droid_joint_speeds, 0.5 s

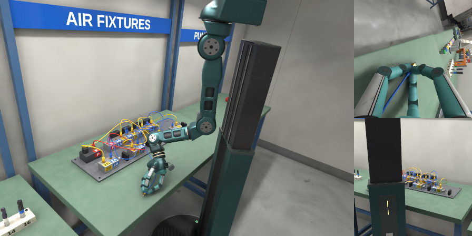R joints 10 -12 81 37 -98 -36, 289 149 21, 36 75 -56, 90 -13 41, 5, tips 0 -13 152, 3 2 147, -12 7 151. Torso joints 832. Base. Camera 277 910 730, -10 -91 -41, -99 5 12

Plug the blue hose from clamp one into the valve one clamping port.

[0.00, -0.08, 0.32, 0.03, -0.19, 0.15, 1.00, 0.000, -0.009, 0.003, 0.010, 0.006, 0.007, -0.011, 0.007, 0.007, 0.000, 0.000, 0.000, 0.000]
